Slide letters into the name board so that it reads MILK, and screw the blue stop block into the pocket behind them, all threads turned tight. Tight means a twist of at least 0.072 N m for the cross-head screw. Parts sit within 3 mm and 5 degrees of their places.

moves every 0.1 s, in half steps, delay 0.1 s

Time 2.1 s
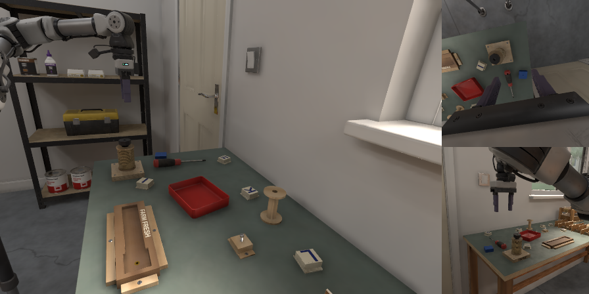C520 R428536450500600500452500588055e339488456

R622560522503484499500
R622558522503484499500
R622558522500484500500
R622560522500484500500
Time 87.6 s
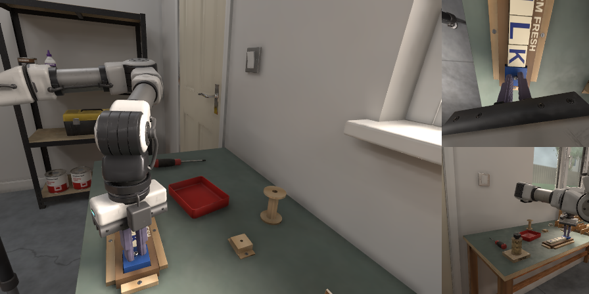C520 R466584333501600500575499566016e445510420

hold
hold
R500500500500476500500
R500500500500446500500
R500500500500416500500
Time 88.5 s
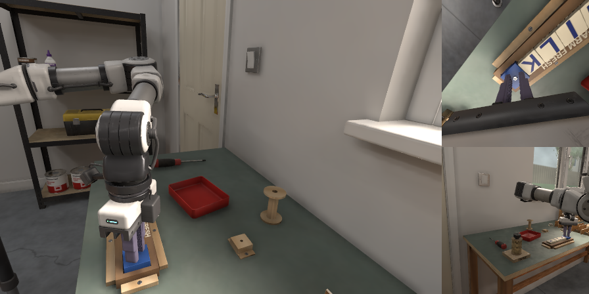C520 R466584333500600500492500600016e445509419

R500500500501386498500
R500500500500386500500
R500498500500386500500
R500498500500386500500
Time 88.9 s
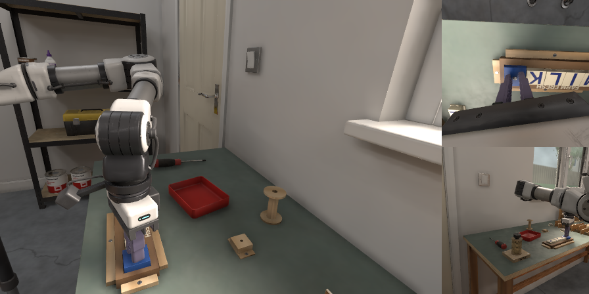C520 R466584333500600500422500562016e445507419

R501500498501386498500
R500502500501384498500
R500500500500384500500
R500498500500386500500
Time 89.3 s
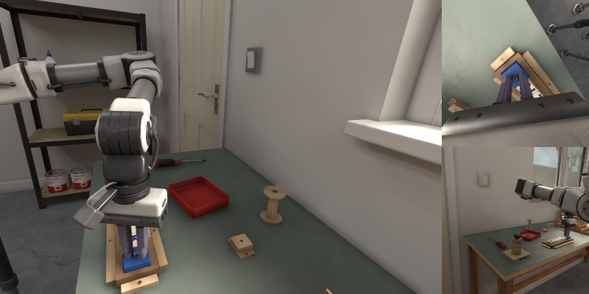C520 R466584333500600500401500486016e445505419

R500498500500386500500
R501500498501386498500
R501500498501386498500
R500500500500386500500
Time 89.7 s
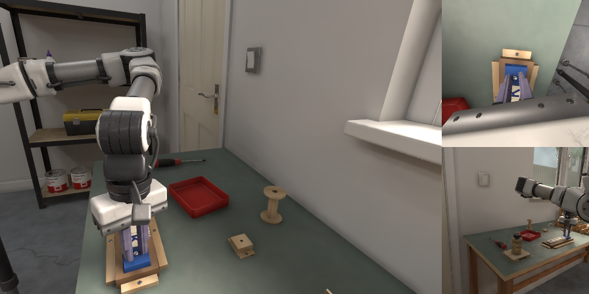C520 R466584333500600500442500418016e445503418

R500500500500386500500
R500500500500386500500
R500500500501386498500e500492496
R500500500503384499500
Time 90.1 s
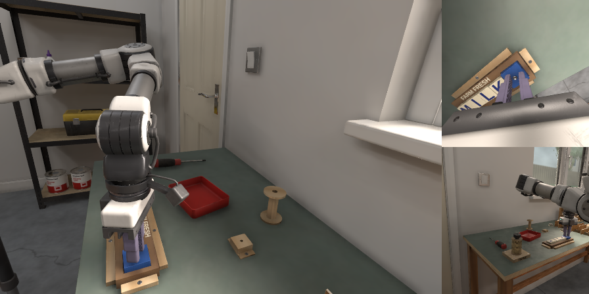C520 R466584333500600500520499402016e445500418

R500500500500384500500
R500500500500386500500
R500500500501394498500
R501500498501430498500
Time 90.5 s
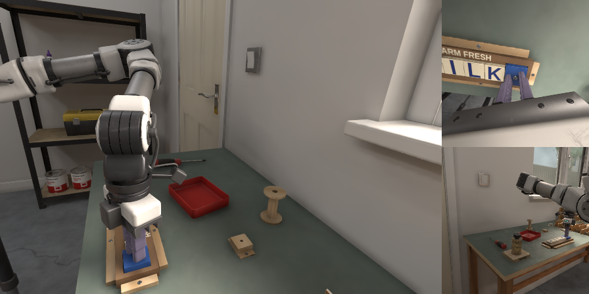C520 R466584333500600500584500446016e445498416

R500500500500472500500
hold
hold
R500500500500500500484
hold
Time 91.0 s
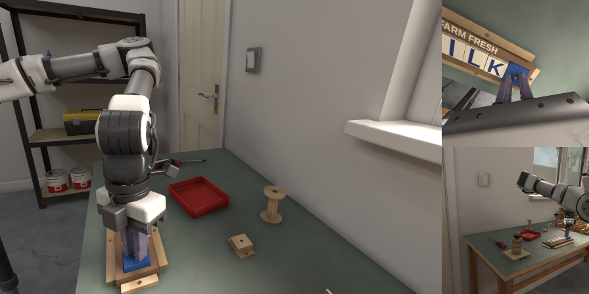C520 R466584333500600500590500457016e445497416

hold
hold
hold
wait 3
R500500500500526500500
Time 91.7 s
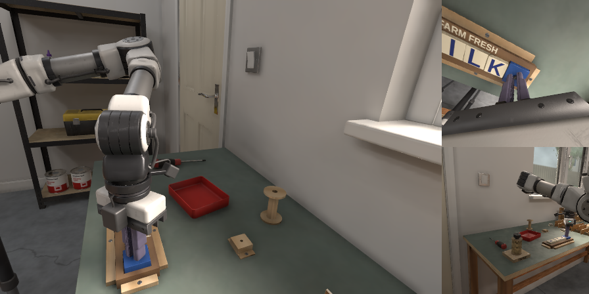C520 R466584333500600500590500457008e445497416

R500500500500554500500
R500500500500582500500
R500500500499600502500
R500500500499612502500
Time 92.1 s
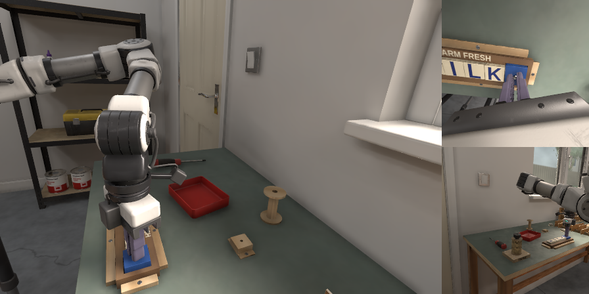C520 R466584333500600500556500417008e445499417

R500500500499614502500
R500500500500616500500
R500500500500614500500
R500500500499614502500
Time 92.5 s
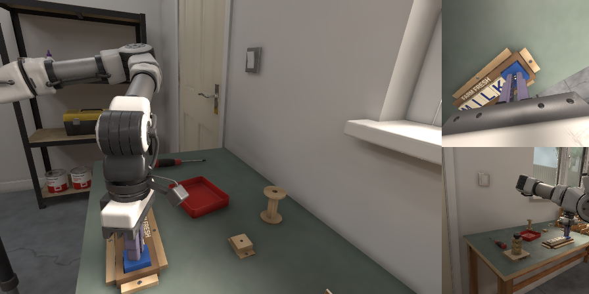C520 R466584333500600500478500402008e445502418

R500500500499614502500
R500500500499616502500
R500500500497616501500
R501500498499614502500
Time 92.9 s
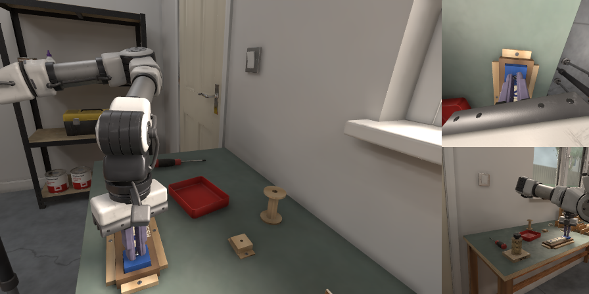C520 R466584333500600500414500449008e445504418

R501500498499614502500
R499500497499616502500
R500500500499616502500
R498500499499614502500
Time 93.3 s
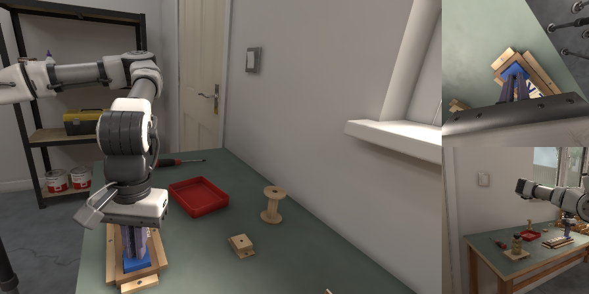C520 R466584333500600500404500528008e445506418

R500500500499614502500
R500500500499614502500
R500500500499614502500
R500500500499614502500
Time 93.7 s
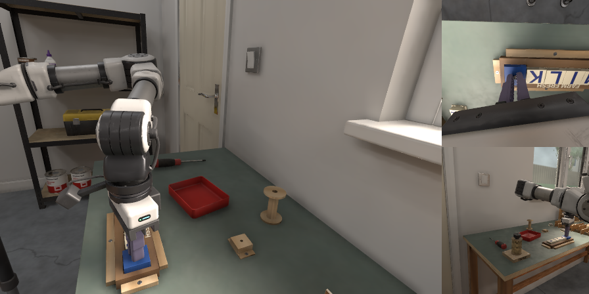C520 R466584333500600500454500589008e445507419

R498500499499616502500
R497500501499616502500
R497500501500616500500
R498500499499614502500
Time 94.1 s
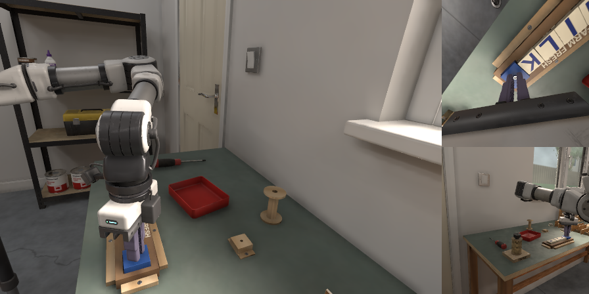C520 R466584333500600500534500594008e445509419

R500500500499606502500
R500500500499570502500
hold
hold
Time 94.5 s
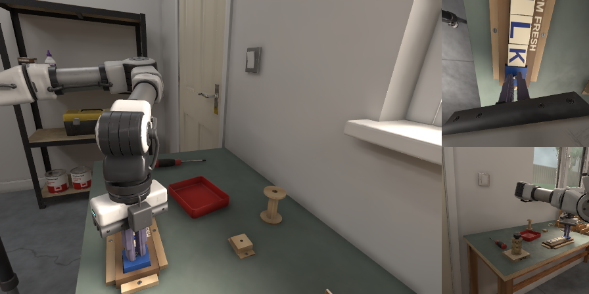C520 R466584333500600500576500565008e445509419

R500500500500500500500
R500500500500500500510
R500500500500500500508
hold
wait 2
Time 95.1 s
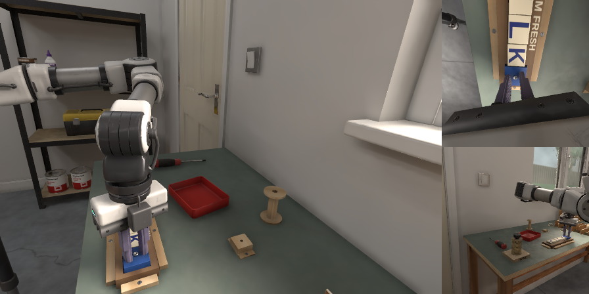C520 R466584333500600500576500565016e445509419

hold
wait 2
R500500500500474500500
R500500500500446500500
R500500500501416498500e500502500
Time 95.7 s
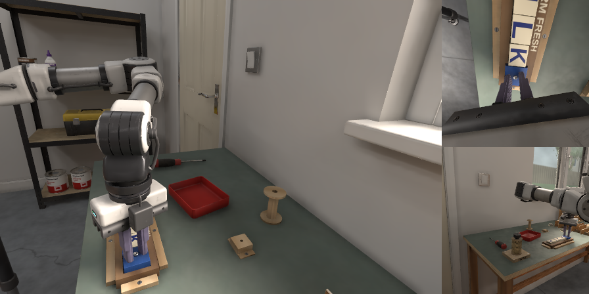C520 R466584333500600500557500582016e445509419

R500500500501396498500
R498500499501384498500
R500500500500382500500
R500500500500382500500
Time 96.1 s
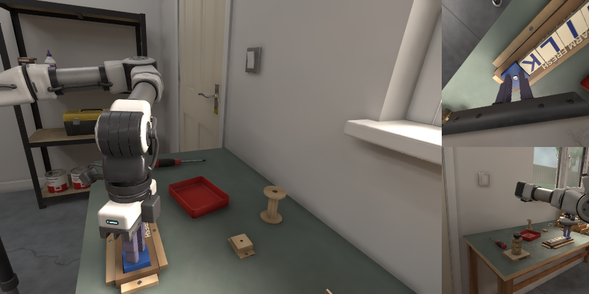C520 R466584333500600500490500599016e445509419

R500500500501382498500
R500500500501382498500
R500500500501382498500
R500500500500382500500
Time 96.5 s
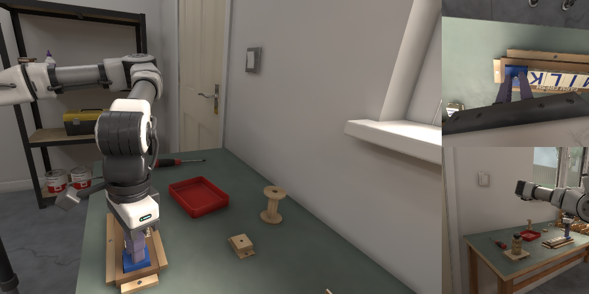C520 R466584333500600500419500559016e445507419

R500500500500382500500
R500500500500382500500e500498500
R500500500501382498500
R500500500501382498500
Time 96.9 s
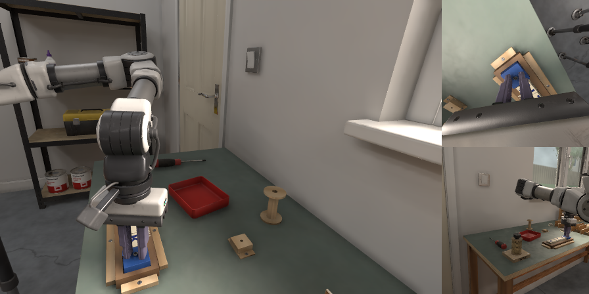C520 R466584333500600500402500479016e445506419

R500502500501382498500
R500500500500382500500
R500500500500382500500
R500500500501382498500
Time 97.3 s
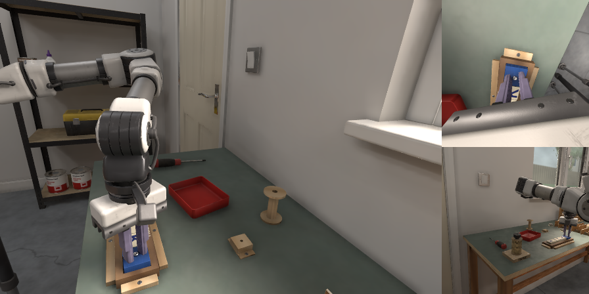C520 R466584333500600499450499413016e445503418

R500500500501382498500
R500500500501382498500
R500500500500382500500
R500500500500382500500
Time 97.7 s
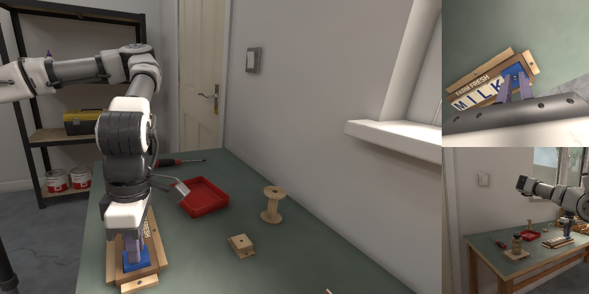C520 R466584333500600500531500405016e445501417

R500500500500390500500
R500500500500428500500
hold
hold
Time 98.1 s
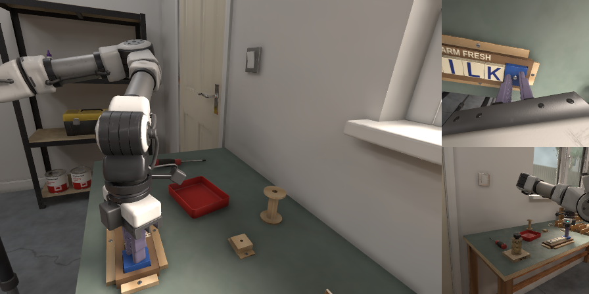C520 R466584333500600499575499434016e445499417

hold
R500500500502500501484
hold
hold
hold
